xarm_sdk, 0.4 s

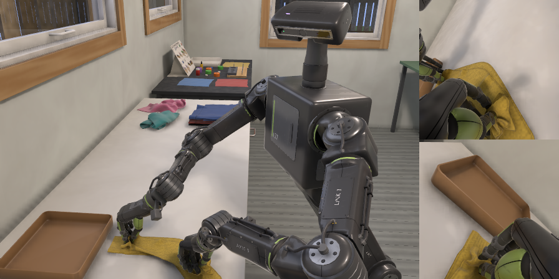R 550 -70 829, 12 -10 -99, 95 -28 14, 0, tips 15 39 125, 22 52 126, 3 47 125, -13 46 122, -28 49 109. L 367 108 828, 5 2 -100, -26 97 0, 0, tips 21 -57 119, 21 -70 125, 4 -42 121, -13 -54 121, -28 -56 109. Base. Camera 542 897 1534, -23 -90 -38, -97 25 0
right.set_servo_cartesian([549.6, -69.7, 828.6, 171.8, 3.3, 72.9])
right.set_gripper_position(0)
right.move_thumb(15.2, 38.9, 124.5)
right.move_index(22.2, 51.9, 126.0)
right.move_middle(2.7, 47.2, 124.5)
right.move_ring(-13.0, 46.5, 121.7)
right.move_little(-27.8, 49.3, 109.4)
left.set_servo_cartesian([367.2, 108.1, 827.8, 179.7, 2.8, -164.9])
left.set_gripper_position(0)
left.move_thumb(20.6, -57.1, 118.8)
left.move_index(20.7, -70.5, 124.9)
left.move_middle(4.0, -41.7, 121.4)
left.move_ring(-12.8, -54.2, 121.4)
left.move_little(-27.7, -56.1, 109.1)
base.move(0.0, 0.0, 0.0)

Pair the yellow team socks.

right.set_servo_cartesian([549.9, -69.9, 826.6, 171.8, 3.2, 73.0])
right.move_thumb(18.2, 59.9, 114.5)
right.move_index(20.2, 42.9, 122.0)
right.move_middle(3.7, 50.2, 123.5)
right.move_ring(-13.0, 55.5, 122.7)
right.move_little(-29.8, 56.3, 110.4)
left.set_servo_cartesian([367.8, 107.3, 825.7, 179.7, 2.8, -164.9])
left.move_thumb(17.6, -58.1, 116.8)
left.move_index(20.7, -60.5, 122.9)
left.move_middle(4.0, -50.7, 124.4)
left.move_ring(-12.8, -63.2, 122.4)
left.move_little(-28.7, -65.1, 111.1)
